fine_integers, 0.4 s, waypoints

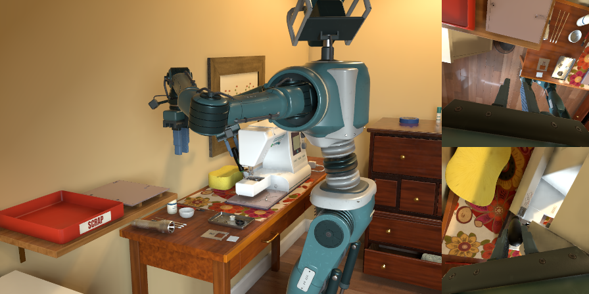R 514 -295 946, -29 -16 -94, -74 -59 33, 25. L 357 328 1098, 0 0 -100, -1 -100 0, 23. Base. Camera -393 1389 1382, 49 -85 -21, -87 -50 -2
51363,-29452,94591,25666,-12452,-2853,2529,35672,32839,109792,-31398,98,-43,2331,0,0,0

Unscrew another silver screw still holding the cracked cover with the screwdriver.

51324,-29400,94652,17513,-21960,-816,26,35665,32826,109800,-31403,97,-41,2330,-3,1,0
